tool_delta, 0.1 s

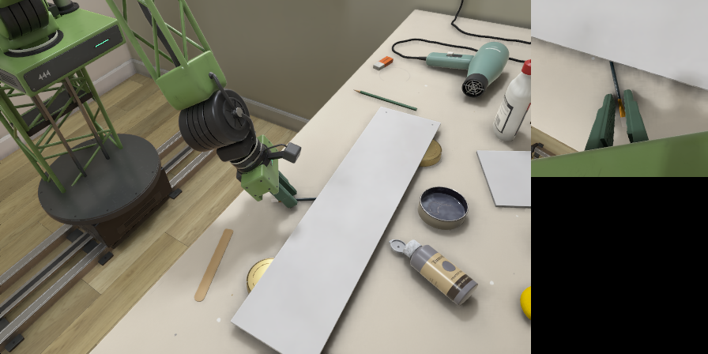R 0 600 510, 50 87 -1, -1 0 -100, 16. Camera 603, -7 72 69, 100 9 0

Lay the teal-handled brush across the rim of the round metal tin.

R500500502500500500501
